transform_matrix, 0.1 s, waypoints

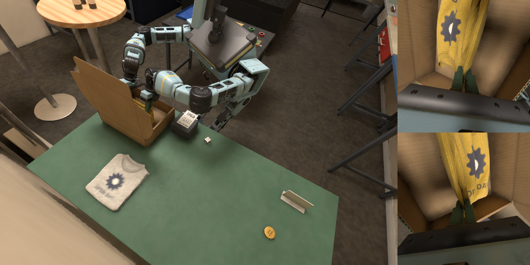R 631 -95 91, 37 18 -91, 82 41 41, 7. L 564 38 89, 36 19 -92, -82 -40 -40, 7. Base. Camera 781 754 900, -39 -44 -81, -84 54 10
right matrix: -0.447 0.815 0.368 0.631 0.895 0.408 0.182 -0.095 -0.002 0.411 -0.912 0.091; gripper: 0.007
left matrix: 0.445 -0.822 0.356 0.564 -0.895 -0.404 0.186 0.038 -0.009 -0.401 -0.916 0.089; gripper: 0.007
base: 0.000 0.000 0.000

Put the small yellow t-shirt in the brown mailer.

right matrix: -0.447 0.821 0.356 0.627 0.895 0.412 0.173 -0.097 -0.004 0.396 -0.918 0.086; gripper: 0.006
left matrix: 0.445 -0.827 0.344 0.561 -0.896 -0.408 0.177 0.036 -0.006 -0.387 -0.922 0.086; gripper: 0.006
